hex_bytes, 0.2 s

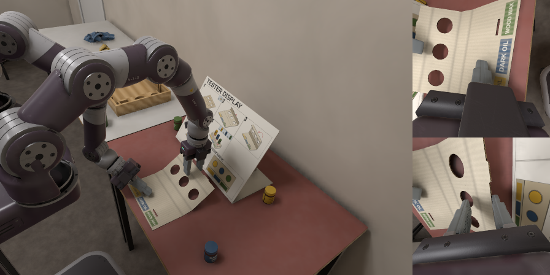R -11 714 711, -8 100 -3, 84 8 53, 41. L -165 767 646, 74 63 -21, -65 63 -42, 0. Base. Camera 1586, 3 63 78, 100 -5 0

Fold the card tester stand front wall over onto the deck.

8017497827DE80D801939800800800800800800FFC800800800
